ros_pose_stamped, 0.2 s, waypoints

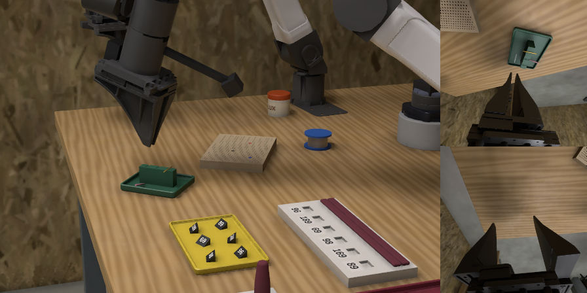R 397 -295 115, -1 2 -100, -2 100 2, 75. L 474 -6 64, 23 -21 -95, 70 71 1, 9. Camera 754 938 373, -36 -88 -31, -93 38 0
right_pose: {position: {x: 0.3970, y: -0.2946, z: 0.1151}, orientation: {x: 0.008, y: -1.000, z: -0.012, w: 0.004}}
right_gripper: {position: 0.0750}
left_pose: {position: {x: 0.4740, y: -0.0063, z: 0.0636}, orientation: {x: 0.376, y: 0.913, z: -0.056, w: 0.148}}
left_gripper: {position: 0.0086}

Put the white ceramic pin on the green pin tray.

right_pose: {position: {x: 0.3970, y: -0.2945, z: 0.1151}, orientation: {x: 0.008, y: -1.000, z: -0.012, w: 0.004}}
left_pose: {position: {x: 0.4722, y: -0.0059, z: 0.0985}, orientation: {x: 0.375, y: 0.908, z: -0.064, w: 0.173}}
left_gripper: {position: 0.0089}
